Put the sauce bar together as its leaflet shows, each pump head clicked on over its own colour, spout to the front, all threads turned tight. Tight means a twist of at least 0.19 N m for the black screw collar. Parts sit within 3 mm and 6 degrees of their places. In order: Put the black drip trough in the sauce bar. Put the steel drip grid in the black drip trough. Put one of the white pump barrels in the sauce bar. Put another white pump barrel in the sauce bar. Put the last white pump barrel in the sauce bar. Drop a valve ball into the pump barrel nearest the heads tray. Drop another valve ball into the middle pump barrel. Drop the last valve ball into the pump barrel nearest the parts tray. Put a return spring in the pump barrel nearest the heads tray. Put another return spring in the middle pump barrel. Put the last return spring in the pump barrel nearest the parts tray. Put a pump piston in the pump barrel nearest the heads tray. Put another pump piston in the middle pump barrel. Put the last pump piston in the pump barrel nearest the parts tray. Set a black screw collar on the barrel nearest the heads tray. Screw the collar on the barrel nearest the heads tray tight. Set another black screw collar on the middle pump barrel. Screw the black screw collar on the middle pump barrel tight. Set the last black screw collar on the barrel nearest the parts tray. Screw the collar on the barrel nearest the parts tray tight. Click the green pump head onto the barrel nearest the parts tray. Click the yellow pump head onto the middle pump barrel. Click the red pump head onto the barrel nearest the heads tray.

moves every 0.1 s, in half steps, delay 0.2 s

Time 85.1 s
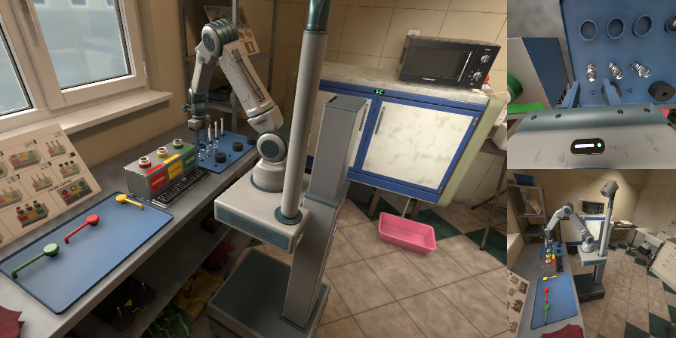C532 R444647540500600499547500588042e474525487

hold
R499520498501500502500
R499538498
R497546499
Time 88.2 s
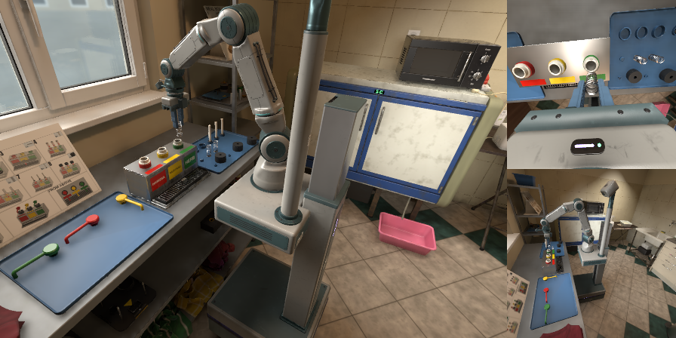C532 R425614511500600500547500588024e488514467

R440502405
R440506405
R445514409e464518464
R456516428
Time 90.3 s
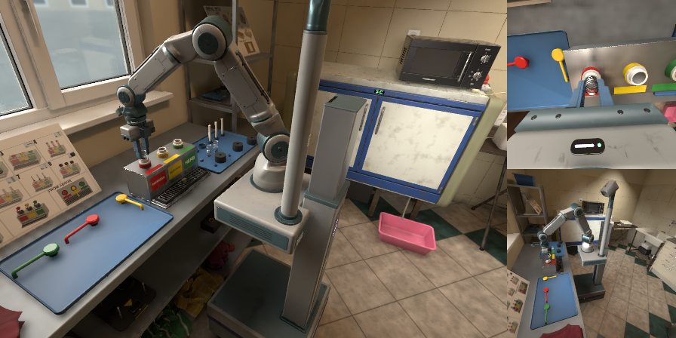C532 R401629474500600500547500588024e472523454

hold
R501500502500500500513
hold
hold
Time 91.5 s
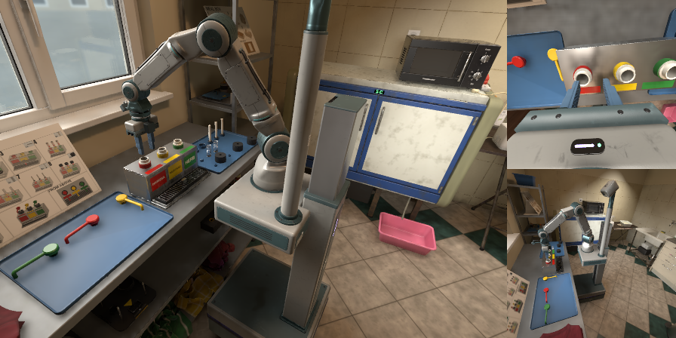C532 R404625480500600500547500588043e475520456

R557498594
R559500593
R559500593
R559502593e509498528
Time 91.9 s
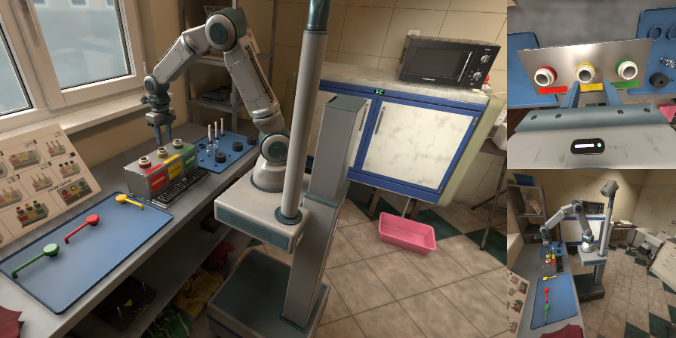C532 R418625502500600500547500588043e482517465

R559508593
R556514593
R556524593
R555534588
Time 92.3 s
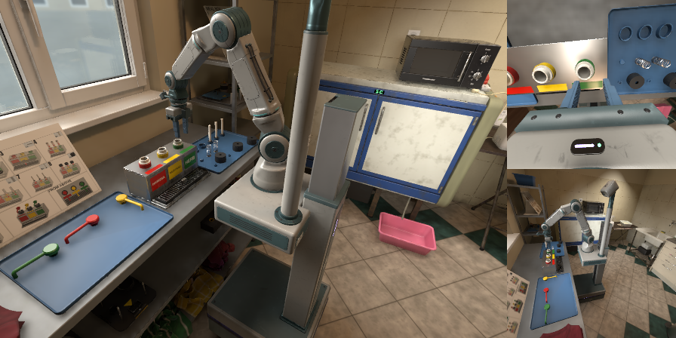C532 R429626519500600500547500588043e483517470

R552546583
R550556580
R549560578
R544560572
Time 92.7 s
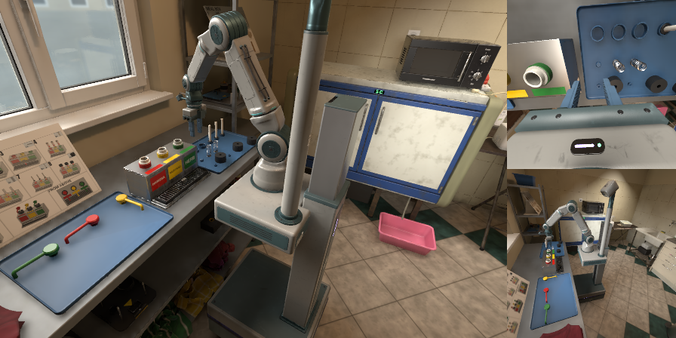C532 R441634538500600500547500588043e481519480

R536548556500500500500
R525534541
R514516520
hold
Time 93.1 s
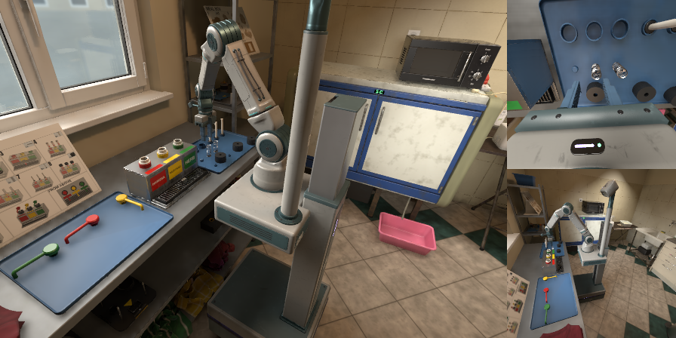C532 R450646552500600499547500588043e476526493

hold
R500500500
hold
R500510500
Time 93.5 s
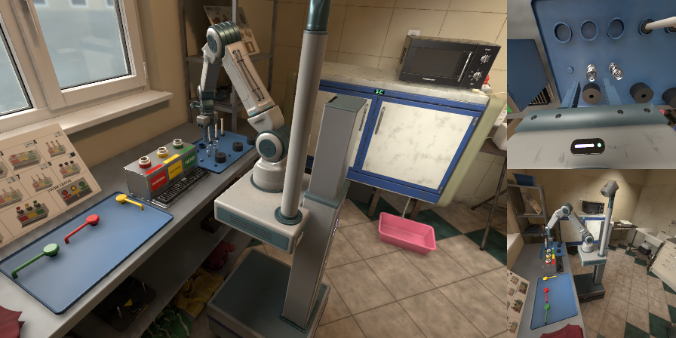C532 R451647553500600500547500588043e476527495

R497528499
R498542501e477522513
R498546501
R499540498
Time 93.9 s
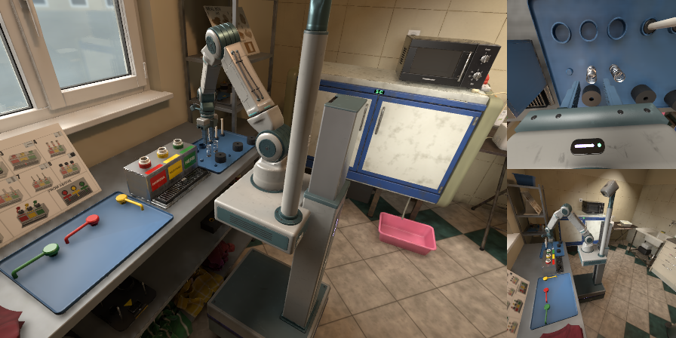C532 R451651553500600500547500588043e475528496

R500536500
R500526500
R500512500
hold
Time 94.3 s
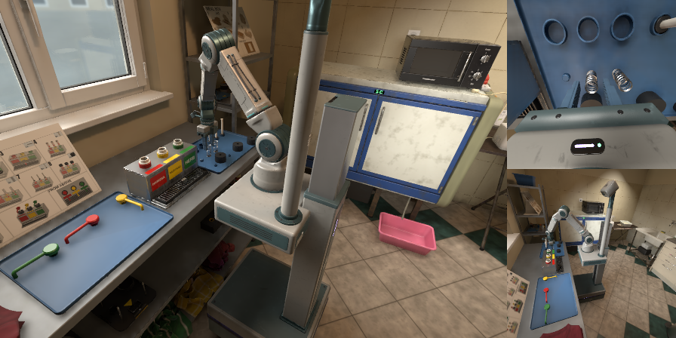C532 R451660553500600500547500588043e471533500

hold
R500500500500500500460
R500500500500500500460
R500500500500500500460
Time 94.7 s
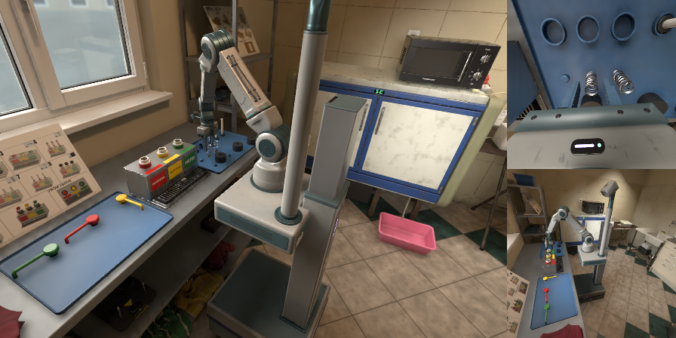C532 R450660553500600500547500588041e470534501

hold
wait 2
R500474500
R497448495
R487428477
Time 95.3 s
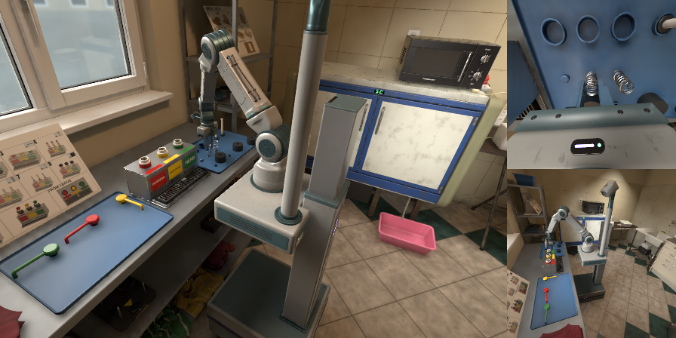C532 R450660553500600500547500588024e470534501

R473422458
R466420446
R462418441
R462418441
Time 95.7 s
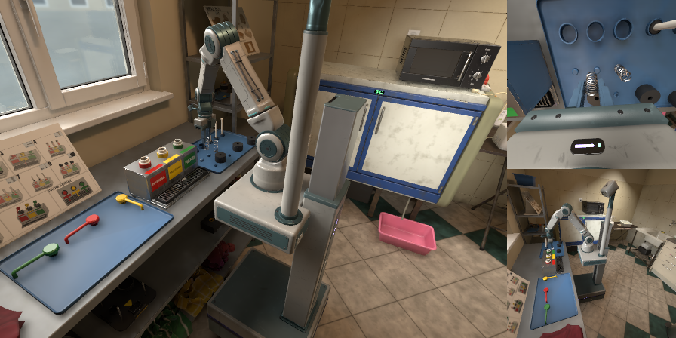C532 R447644547500600500547500588024e476524488

R461418439
R459422436
R457430433
R451444425
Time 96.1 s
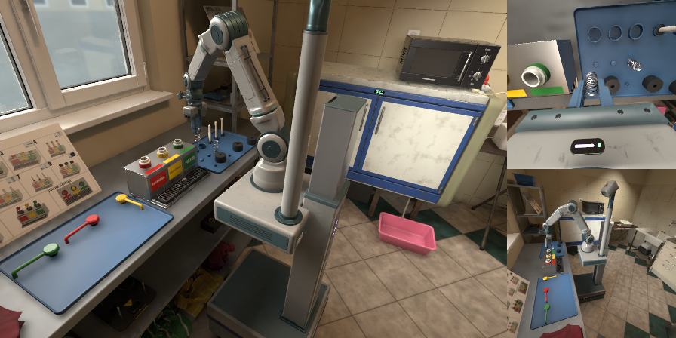C532 R439629536500600500547500588024e482519479

R446458418
R443476413
R442490411
R442504411e479506466
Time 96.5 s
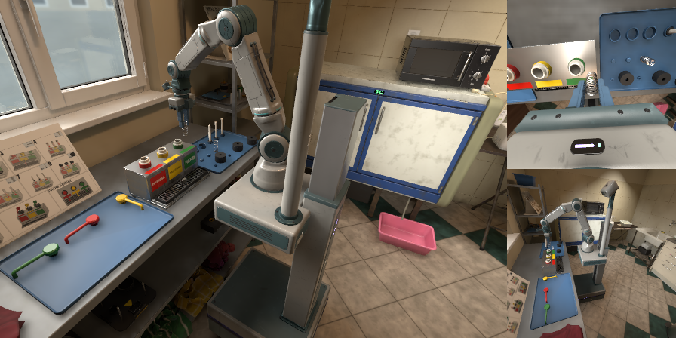C532 R427616517500600500547500588024e487515469

R444510415500500500500
R455514431
R470512453
R486506476
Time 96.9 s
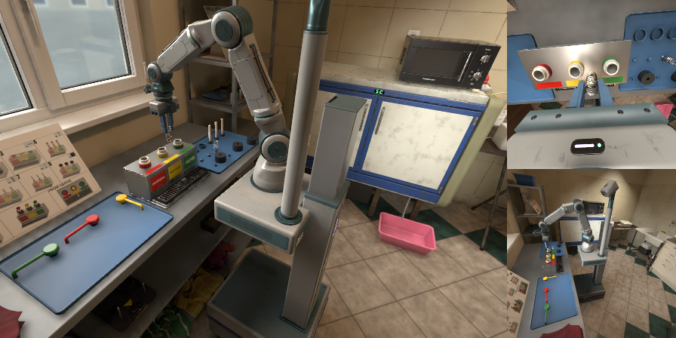C532 R416616501500600500547500588024e484516463

R495502493
hold
hold
R501512502
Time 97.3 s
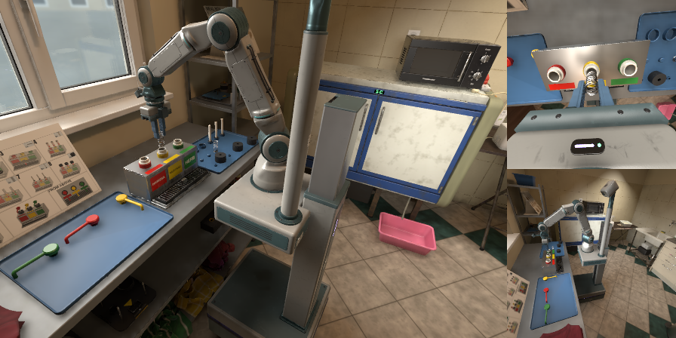C532 R412618494500600500547500588024e482517461

R499522503
R498526501
R498524501
R500534500
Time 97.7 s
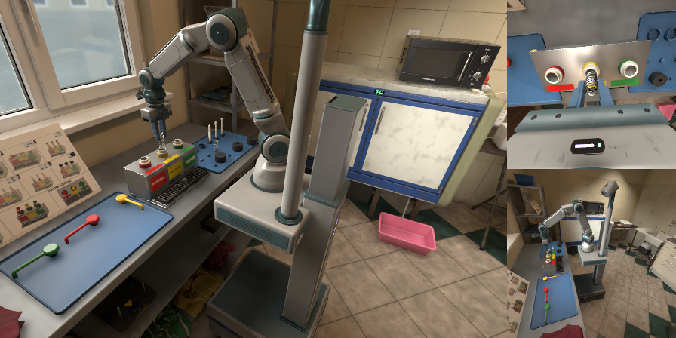C532 R412621495500600500547500588024e480518462

R500544500
R499540498
R500526500
R500512500
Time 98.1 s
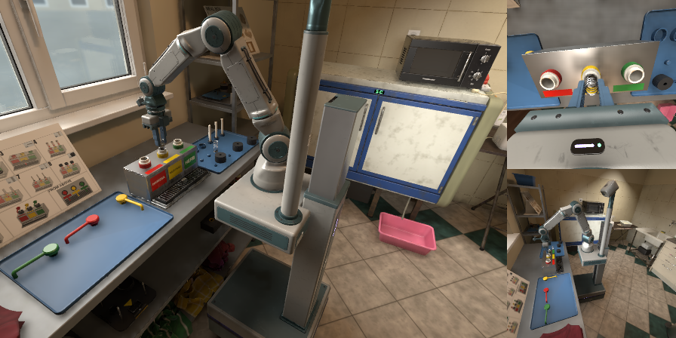C532 R412628495500600500547500588024e477519462

hold
hold
hold
R501500502500500500513
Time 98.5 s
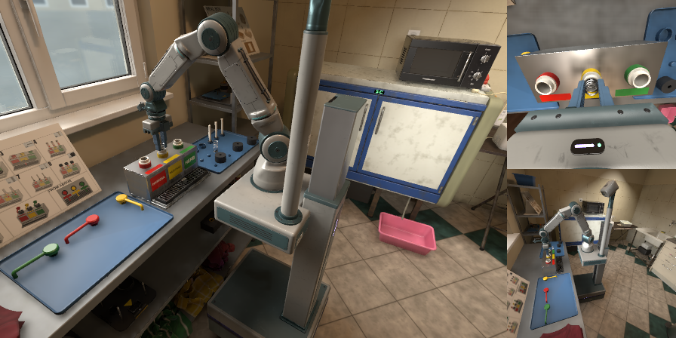C532 R412631494500600500547500588024e475520462

hold
hold
hold
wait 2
R502492503
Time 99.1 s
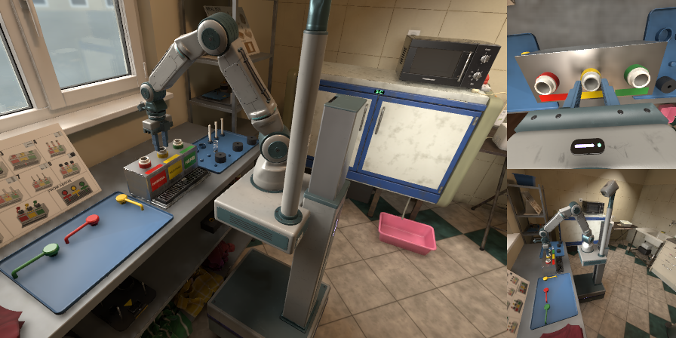C532 R412631495500600500547500588037e475520462

R506480508
R516474528500500500506
R534480554
R547490577
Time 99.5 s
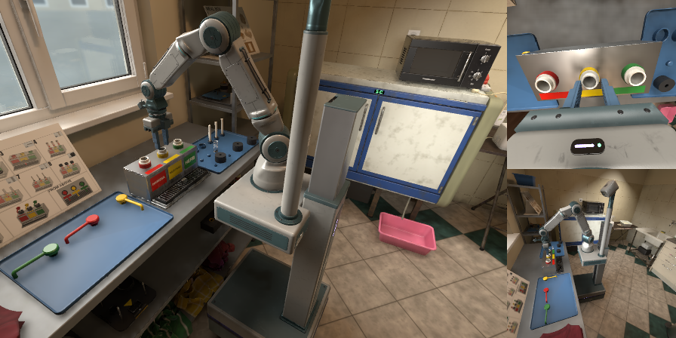C532 R413628497500600500547500588041e477519463

R558496589
R560502592
R560504595
R560512595
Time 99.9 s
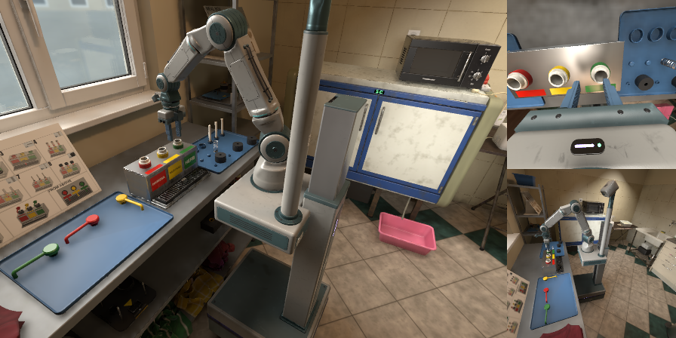C532 R423626513500600500547500588043e481518468

R559520593
R556528590e488516542
R555536588e483520546
R556542585e483524553
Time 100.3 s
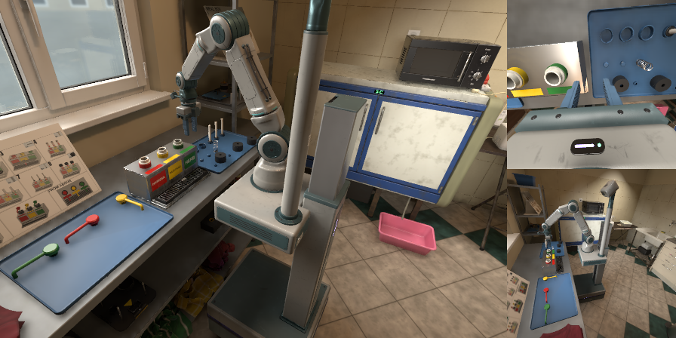C532 R436630533500600500547500588043e482518477

R557546587
R556546585
R553546585
R547540572
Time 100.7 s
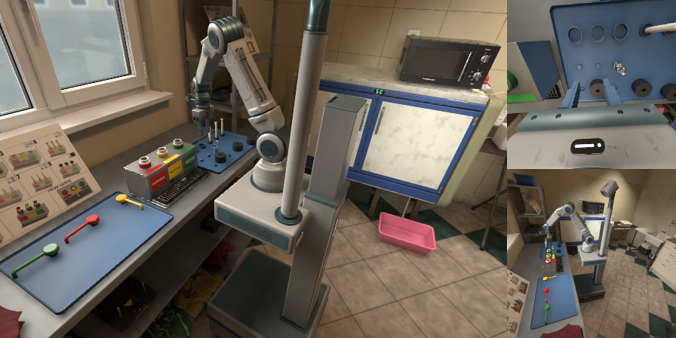C532 R449639551500600500547500588043e478523489

R536530556
R521518534
R509506513
R502500503500500500500
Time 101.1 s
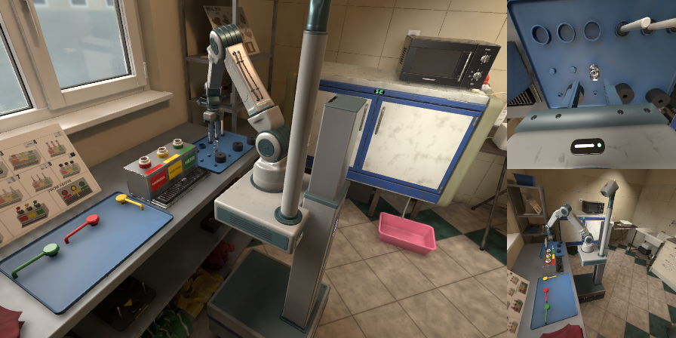C532 R458647566500600500547500588043e477530503

hold
R500500500
R499512498
R499530498
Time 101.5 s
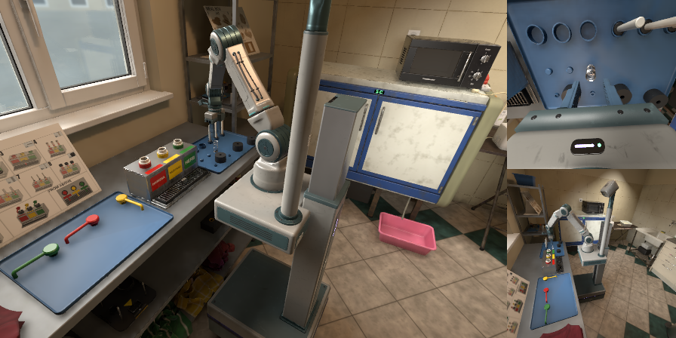C532 R458647566500600500547500588043e478531503

R499542498
R497544499
R499540498
R500536500
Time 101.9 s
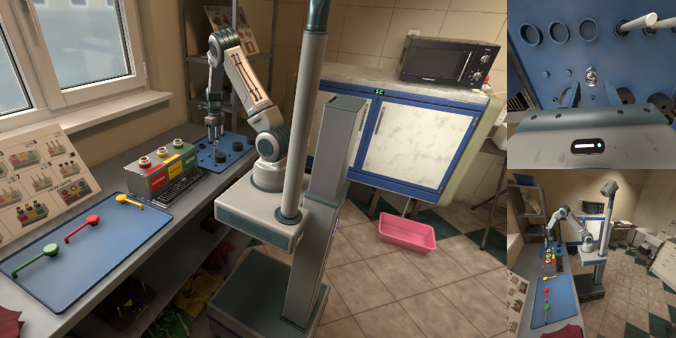C532 R458655566500600500547500588043e475534506

R500526500
R500512500
hold
hold
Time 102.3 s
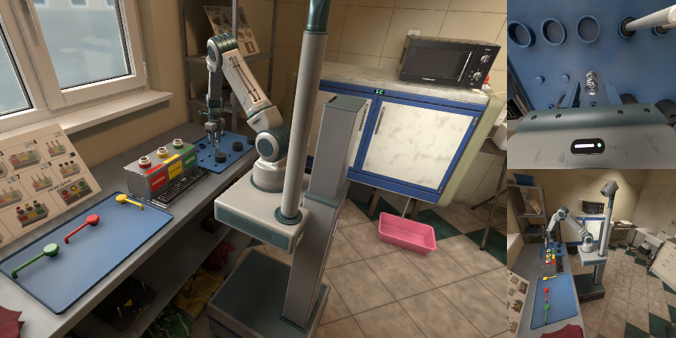C532 R458660566500600500547500588043e474537509

R500500500501500502460
R500500500500500500460
R500500500500500500466
hold
hold
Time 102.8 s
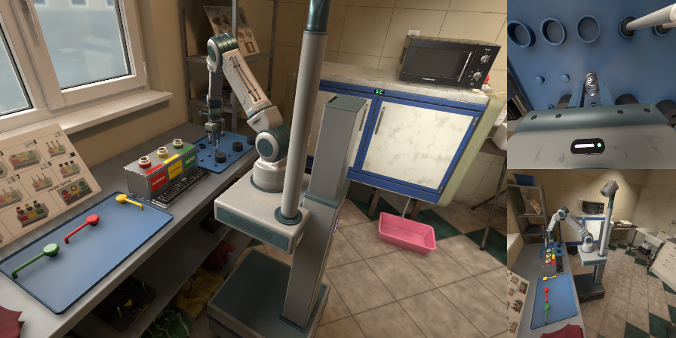C532 R458660566500600500547500588024e474537509

hold
R499474498
R495450493
R485436474
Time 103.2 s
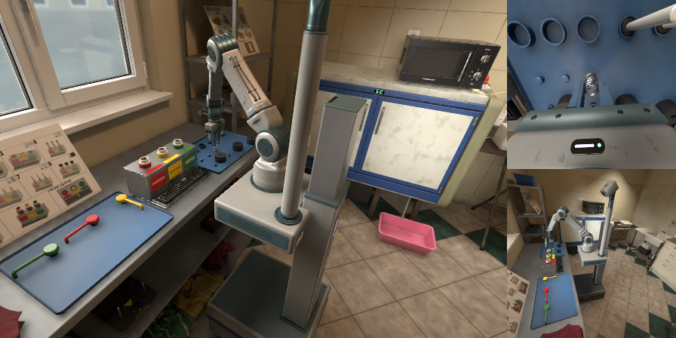C532 R458660566500600500547500588024e474537509

R472436456e504462442
R459434441
R454434432
R453432431
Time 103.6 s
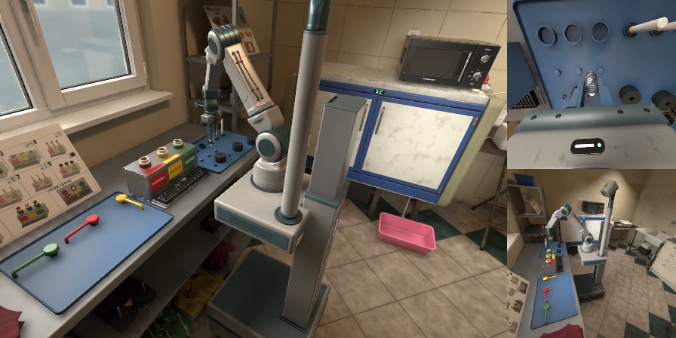C532 R452645558500600500547500588024e476527496

R451432429
R453432428
R453434428
R451436429
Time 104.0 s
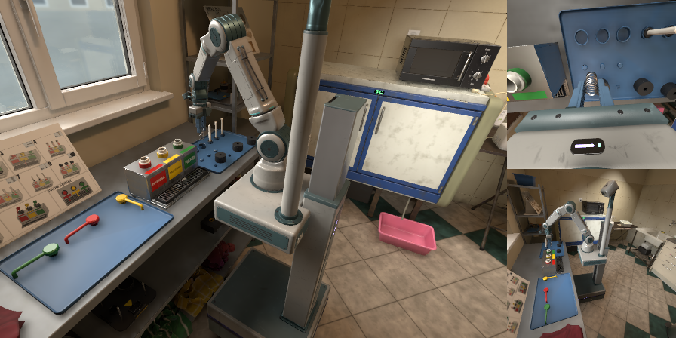C532 R443632544500600500547500588024e480522486

R449440426
R446458421
R446478421
R455496434
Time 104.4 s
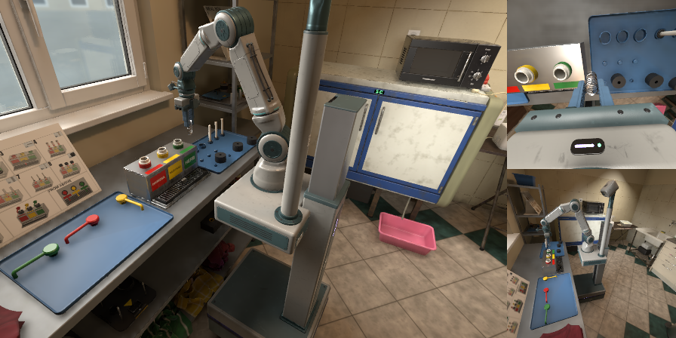C532 R432618528500600500547500588024e485516475

R468504454
R484506477
hold
R500500500
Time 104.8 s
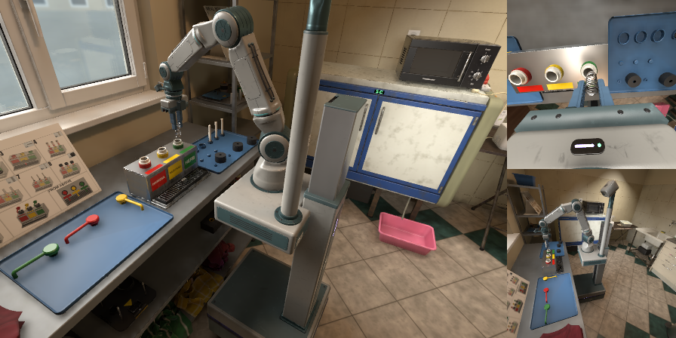C532 R424618516500600500547500588024e485516470

R500500500
R500502500
R500512500
R499520498
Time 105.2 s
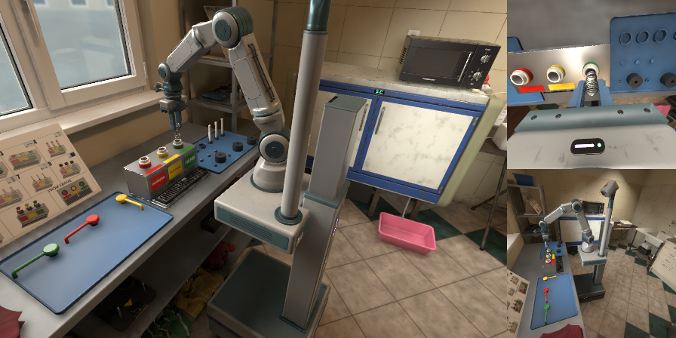C532 R423618515500600500547500588024e485516470

R497524499
R498524501
R500534500e479510497
R502544499
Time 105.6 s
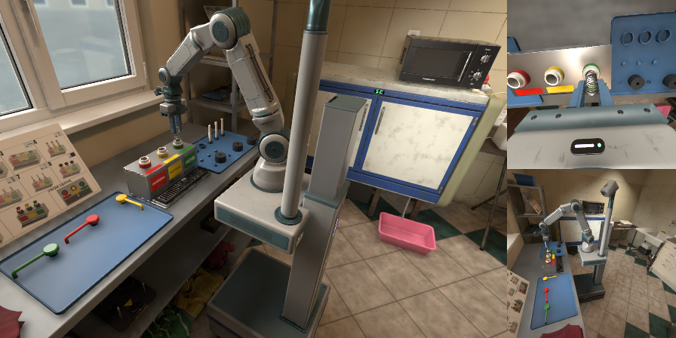C532 R423622515500600500547500588024e483517470

R500540500
R501526502
R501512502
hold
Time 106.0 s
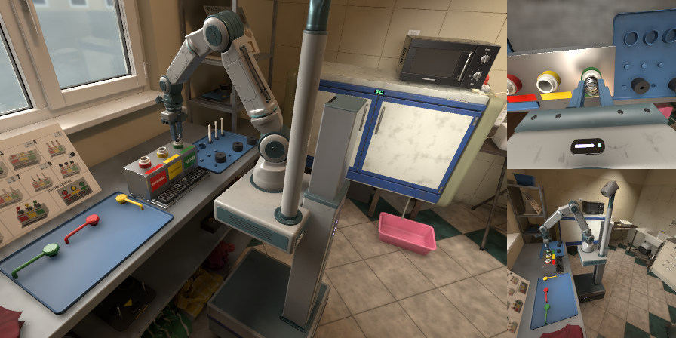C532 R423631516500600500547500588024e478519471

hold
hold
R500498500500500500513
hold
R500500500
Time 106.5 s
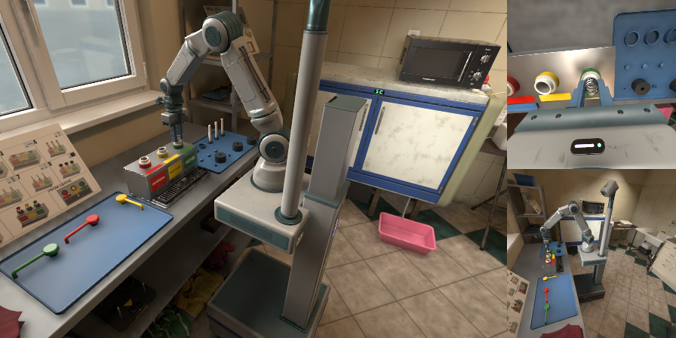C532 R423631516500600500547500588026e477520471

hold
R501494502
R503480508
R508474526500500500496
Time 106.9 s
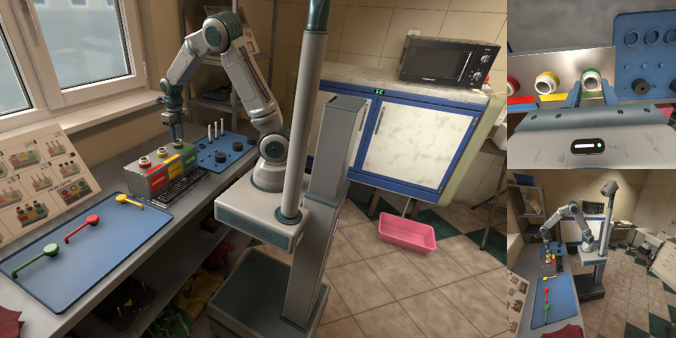C532 R423631516500600500547500588037e477520471

R516480552
R523490576
R529500592
R531506598
